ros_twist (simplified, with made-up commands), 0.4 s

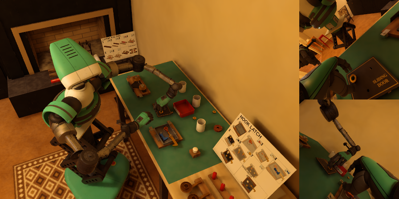R 426 150 110, 32 62 -71, 23 68 70, 20, tips 15 22 124, 15 71 125, 6 43 74, -10 40 66, -21 40 59. L 446 318 51, -1 0 -100, 79 61 -1, 42, tips 15 -19 124, 23 -75 126, 6 -75 126, -10 -41 66, -22 -39 60. Base. Camera 899 -960 1389, -29 68 -68, 93 36 -3

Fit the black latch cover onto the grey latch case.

right_twist: {linear: {x: -0.006, y: 0.172, z: -0.103}, angular: {x: 0.13, y: 0.09, z: 0.11}}
right_gripper: {position: 0.021}
right_thumb: {thumb_x: 0.000, thumb_y: 0.000, thumb_z: 0.000}
right_index: {index_x: 0.000, index_y: 0.000, index_z: 0.000}
right_middle: {middle_x: 0.000, middle_y: 0.000, middle_z: 0.000}
right_ring: {ring_x: 0.000, ring_y: 0.000, ring_z: 0.000}
right_little: {little_x: 0.000, little_y: 0.000, little_z: 0.000}
left_twist: {linear: {x: 0.001, y: 0.003, z: -0.025}, angular: {x: 0.00, y: 0.00, z: 0.00}}
left_gripper: {position: 0.041}
left_thumb: {thumb_x: 0.000, thumb_y: 0.000, thumb_z: 0.000}
left_index: {index_x: 0.000, index_y: 0.000, index_z: 0.000}
left_middle: {middle_x: 0.000, middle_y: 0.000, middle_z: 0.000}
left_ring: {ring_x: 0.000, ring_y: 0.000, ring_z: 0.000}
left_little: {little_x: 0.000, little_y: 0.000, little_z: 0.000}
cmd_vel: {linear: {x: 0.000, y: 0.000}, angular: {z: 0.000}}
